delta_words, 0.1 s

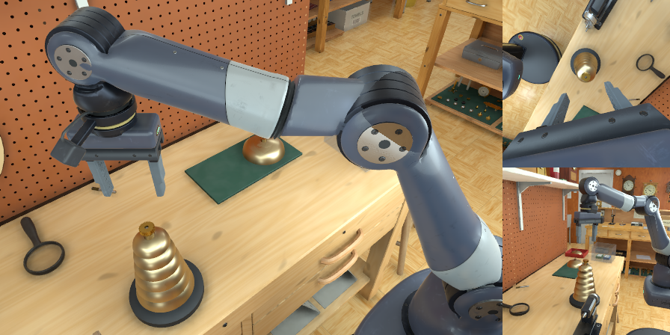R -188 405 406, -1 100 1, -100 -1 1, 70. Base. Camera 715, -2 67 74, 100 2 0

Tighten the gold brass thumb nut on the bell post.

done
